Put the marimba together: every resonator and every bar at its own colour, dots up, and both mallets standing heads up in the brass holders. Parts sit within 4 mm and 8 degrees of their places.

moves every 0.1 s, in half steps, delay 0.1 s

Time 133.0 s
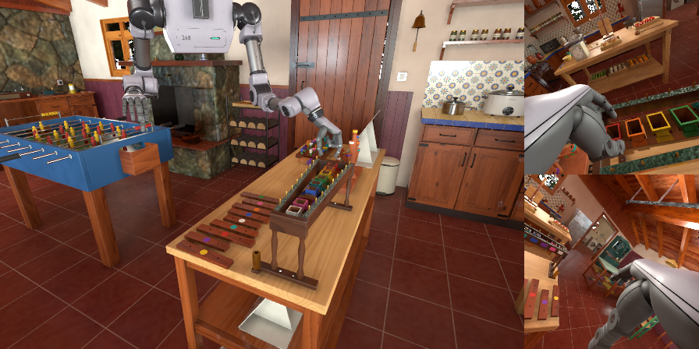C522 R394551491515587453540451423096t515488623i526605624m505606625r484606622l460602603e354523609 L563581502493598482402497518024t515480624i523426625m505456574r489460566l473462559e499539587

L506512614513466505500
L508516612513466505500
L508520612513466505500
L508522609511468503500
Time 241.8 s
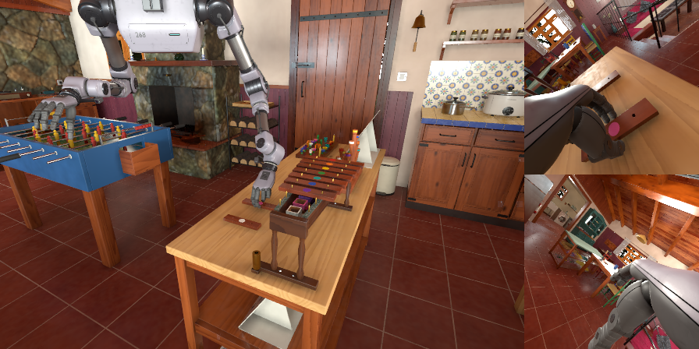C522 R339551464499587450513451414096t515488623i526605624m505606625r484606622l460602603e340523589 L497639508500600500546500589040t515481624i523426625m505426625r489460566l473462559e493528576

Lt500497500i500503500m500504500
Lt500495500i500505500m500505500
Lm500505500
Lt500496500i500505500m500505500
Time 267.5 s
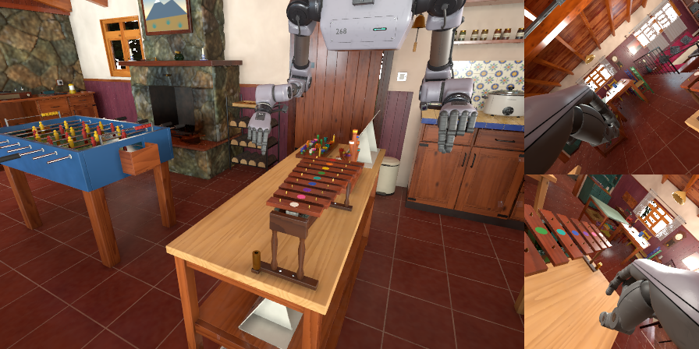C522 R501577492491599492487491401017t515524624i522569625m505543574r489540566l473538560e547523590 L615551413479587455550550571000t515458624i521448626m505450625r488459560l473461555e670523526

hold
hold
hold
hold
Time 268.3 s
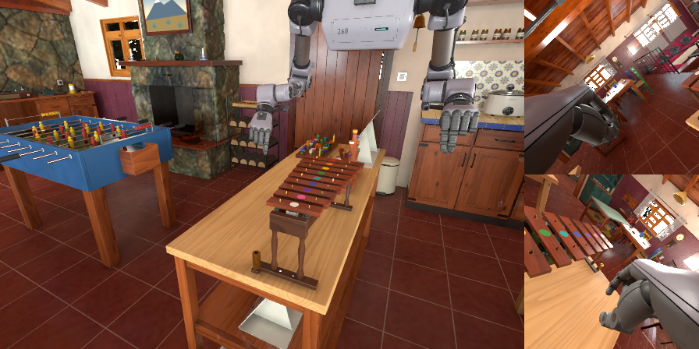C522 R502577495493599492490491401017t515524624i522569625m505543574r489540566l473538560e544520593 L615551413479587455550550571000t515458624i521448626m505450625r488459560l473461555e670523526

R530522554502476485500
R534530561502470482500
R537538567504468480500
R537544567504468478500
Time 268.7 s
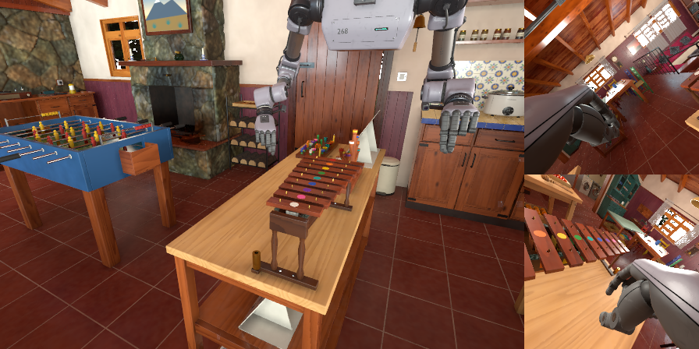C522 R510583507506600494509494401017t515524624i522569625m505543574r489540566l473538560e529507605 L615551413479587455550550571000t515458624i521448626m505450625r488459560l473461555e670523526

R538548568504466478500
R537548567504466478500
R538548565504468478500
R535548565504468478500
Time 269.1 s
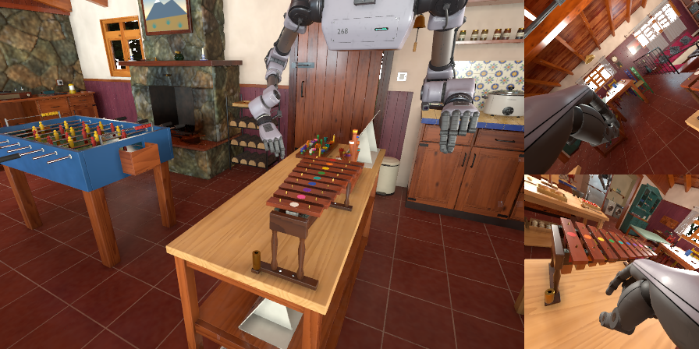C522 R520595524524597501535493406017t515524624i522569625m505543574r489540566l473538560e517500607 L615551413479587455550550571000t515458624i521448626m505450625r488459560l473461555e670523526

R537548564502466479500
R535548562502466479500
R540550564504466478500
R540550564505466479500
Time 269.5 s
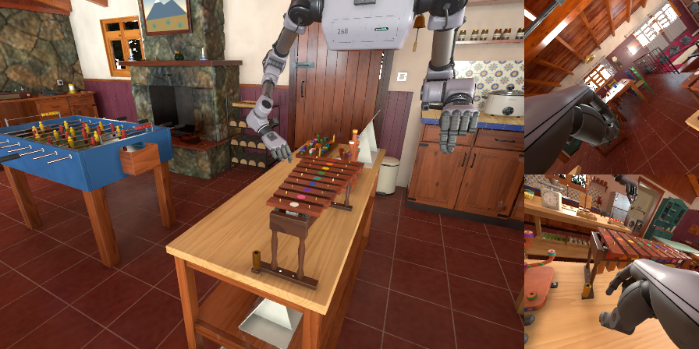C522 R527604536536593509553488416017t515524624i522569625m505543574r489540566l473538560e517506603 L615551413479587455550550571000t515458624i521448626m505450625r488459560l473461555e669523526

R540550564505466479500
R540550564504466478500
R538550563504468478500
R536552560504468480500
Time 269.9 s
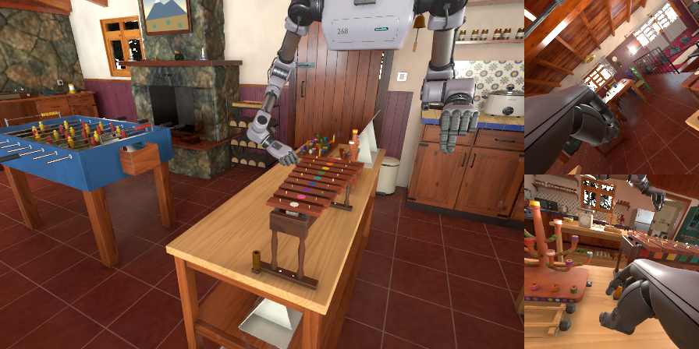C522 R537615552547586522570480432017t515524624i522569625m505543574r489540566l473538560e525516596 L615551413479587455550550571000t515458624i521448626m505450625r488459560l473461555e669523526

R536556554505470482500
R527556535505478487500
R513550518503488494500
R505536506
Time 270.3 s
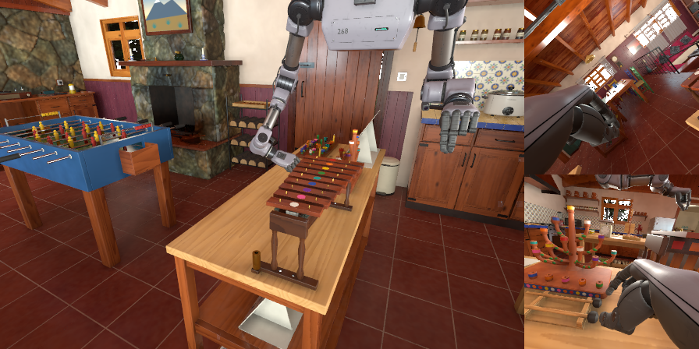C522 R541626559550581530577475441017t515524624i522569625m505543574r489540566l473538560e530526585 L615551413479586455550550571000t515458624i521448626m505450625r488459560l473461555e669523526

R503522500
R500510500500498500500
hold
hold
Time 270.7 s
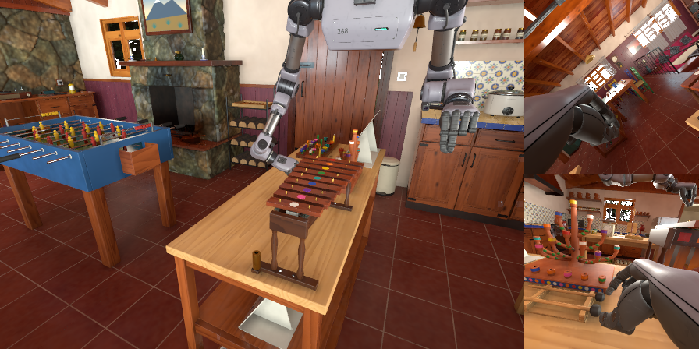C522 R541628560550581531577475441017t515524624i522569625m505543574r489540566l473538560e530528582 L615551413479587455550550571000t515458624i521448626m505450625r488459560l473461555e670523526

hold
R508510503
R514522509
R522534512
R522538515
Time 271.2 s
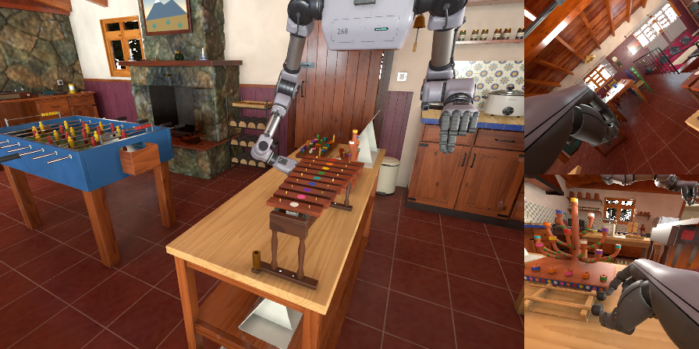C522 R543631561550581531577475441017t515524624i522569625m505543574r489540566l473538560e531530578 L615551413479587455550550571000t515458624i521448626m505450625r488459560l473461555e670523526

R519532512
R512520508
R507510505
hold
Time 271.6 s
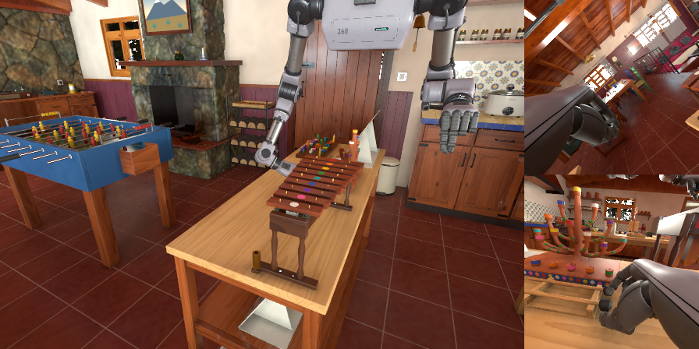C522 R547637563550581531577475441017t515524624i522569625m505543574r489540566l473538560e532533574 L615551413479587455550550571000t515458624i521448626m505450625r488459560l473461555e670523526

hold
Rt500501500
Rt500505500i500496500
hold
hold
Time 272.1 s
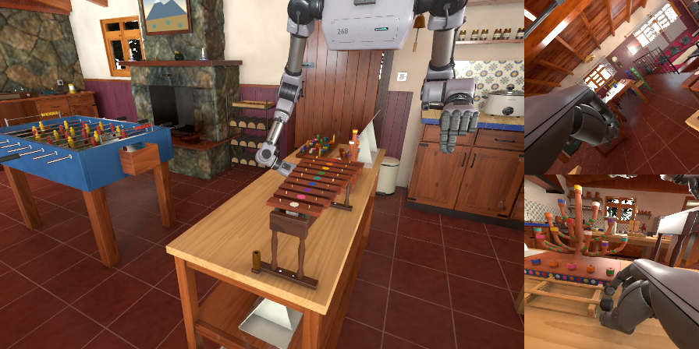C522 R547637563550581531577475441014t515526624i522567625m505543574r489540566l473538560e532533574 L615551413479587455550550571000t515458624i521448626m505450625r488459560l473461555e670523526

Rt500504500i500496500
Ri500496500
Rt500499500
Rt500502499
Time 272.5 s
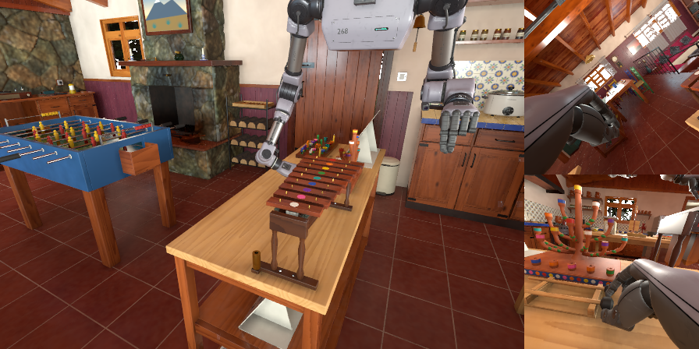C522 R547637563550581531577475441010t515529624i522564626m505543574r489540566l473538560e532533574 L615551413479587455550550571000t515458624i521448626m505450625r488459560l473461555e670523526

Rt501507498i500494498m500500498r500501498l500500498
Rt501512497i499491497m500500497r500500497
Rm500500497l500500497
R500494500t501511498i499490497m500500497r500500497
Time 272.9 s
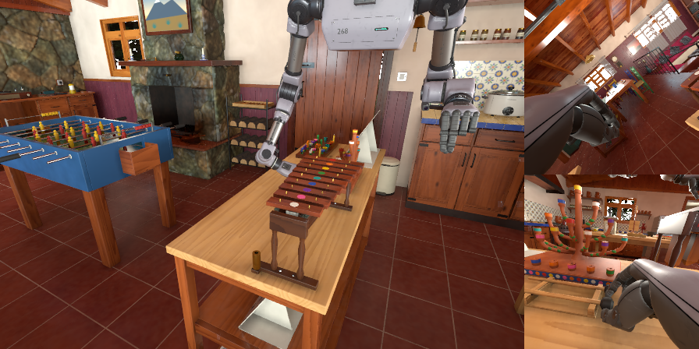C522 R547637563550581531577475441008t515530624i522563625m505543572r489540563l473538558e532533574 L615551413479587455550550571000t515458624i521448626m505450625r488459560l473461555e670523526

R500488500m500500497r500500497l500500498
R499478501t502511497m500500497l500500498
R500470500m500500497r500500497l500500498
R500470500
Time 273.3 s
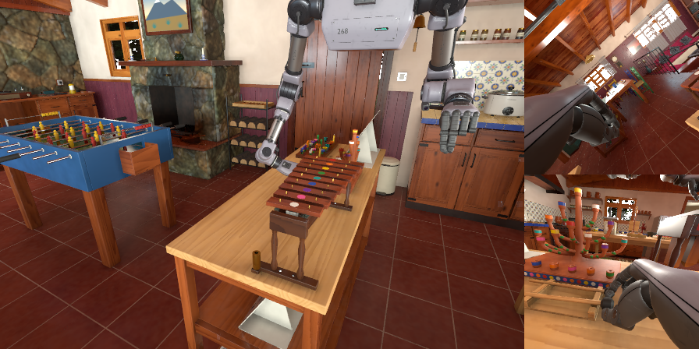C522 R547634563549581531577475441007t514531624i522563625m505544568r489540560l473538555e533530579 L615551413479587455550550571000t515458624i521448626m505450625r488459560l473461555e670523526

R500474500i499489496m500500497r500501497l500501498
R500482500
R500488500m500500497l500501498
Rm500501498r500501499l500501498
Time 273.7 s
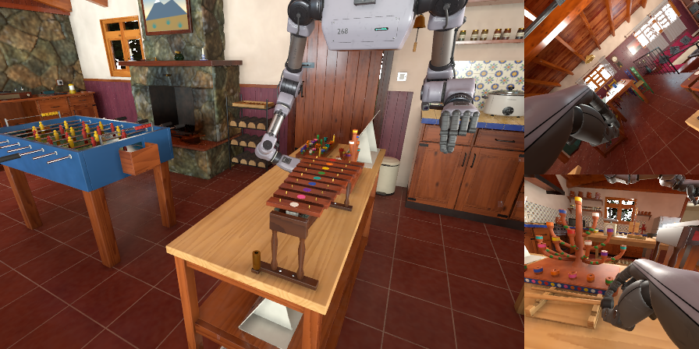C522 R547629563549581531577475441007t514531624i522563625m505544565r488541557l473538553e534527584 L615551413479587455550550571000t515458624i521448626m505450625r488459560l473461555e670523526

hold
hold
R500488500m500501499r500502499l500501499
R497472494499500501500
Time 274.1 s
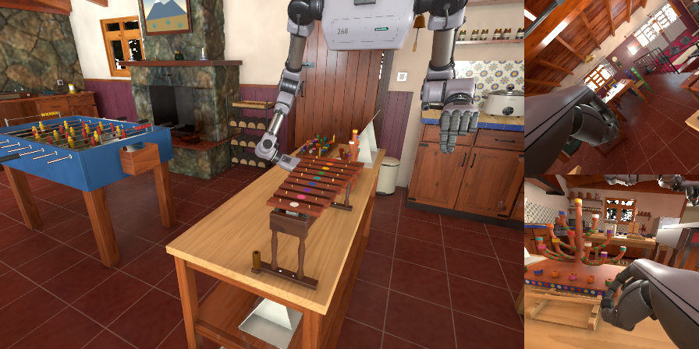C522 R547627563549581531577475441008t514531624i522563625m505545563r488542556l472539551e534527585 L615551413479587455550550571000t515458624i521448626m505450625r488459560l473461555e670523526

R492452480493500504500
R487434463488502508500
R484424450483504511500
R480418440480504513500
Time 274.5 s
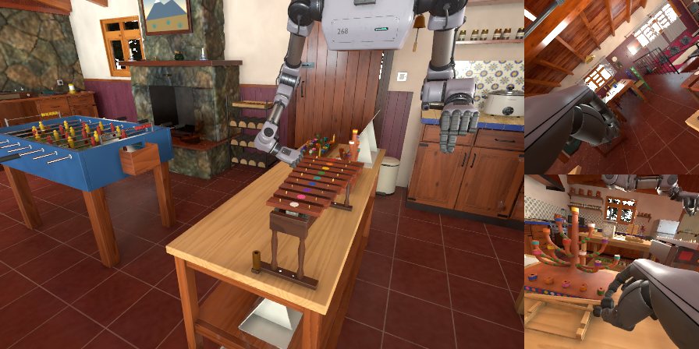C522 R544613554544587522578475443008t514531624i522563625m505545563r488543555l472540551e532518595 L615551413479587455550550571000t515458624i521448626m505450625r488459560l473461555e670523526

R477418434478504515500
R480418431477504513500
R480420434477504513500 Lt501495499
R479420433478504515500t504511497
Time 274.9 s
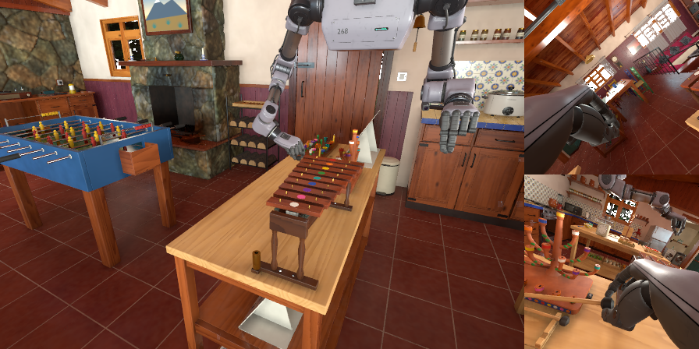C522 R539597541535593509580475445008t514531624i522563625m505545563r488543555l472540551e523507604 L615551413479587455550550571000t515458624i521448626m505450625r488459560l473461555e670523526

R478422431477504516500 Lt501496498
R479426427475504514500 Lt500497498i500502499r500500501l500500501
R475432422475504514500
R474442418475506514500 Lt500496499i500503499
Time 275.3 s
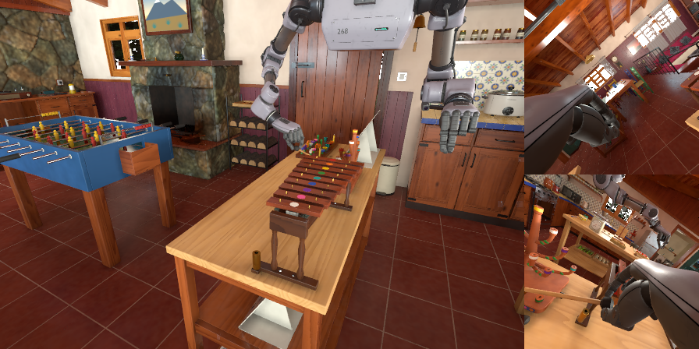C522 R533580522523597490581475447009t516530624i522563625m505545563r488543555l472540551e510497606 L615551413479586455550550571000t515458624i521448625m505450625r488459561l473461555e670523526

R471450412474506516500
R470458408475504517500
R469466404475504517500 Lt501495499l500500499
R470476402477504516500t501511497i499490497
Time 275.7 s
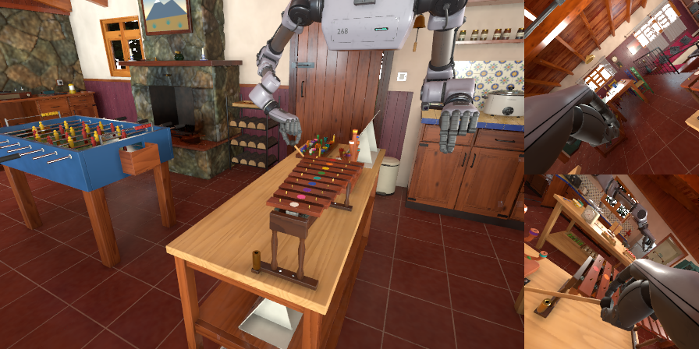C522 R527572505512596474582476449009t516530624i522563625m505545563r488543555l472540551e509503602 L615551413479586455550550571000t515458624i521448626m505450625r488459561l473461555e670523526

R469486401477504516500 Lr500500499
R469494401477504516500 Lt500496498
R469500401477504516500
R466502398477504516500 Lr500500501l500500501
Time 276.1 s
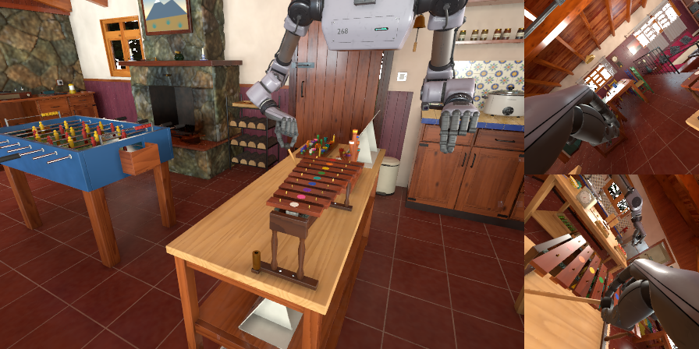C522 R520570483500591458584477451008t515530624i522563625m505545563r488543555l472540551e522522589 L615551413479586454550550571000t515458624i521448626m505450625r488459560l473461555e669523526

R468502399478504515500 Lr500500501
R469500401479504516500
R470502402479504516500
R469502401478504515500 Lr500500499l500500499
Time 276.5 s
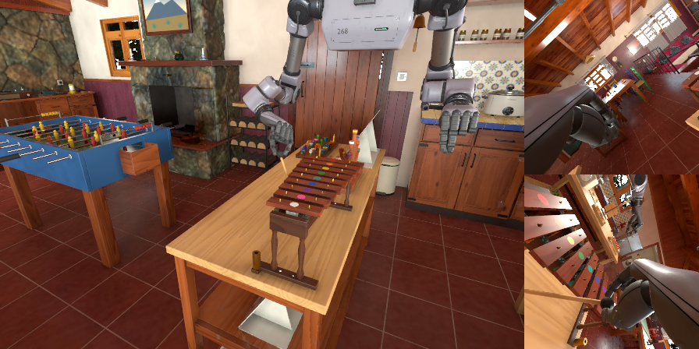C522 R513570460490582444585478452008t515530624i522563625m505545563r488543555l472540551e532535568 L615551413479586454550550571000t515458624i521448626m505450625r488459561l473461555e669523526

R468502402478504515500
R468502402478504515500
R469502401478504517500
R469502404479506516500 Lt501495499
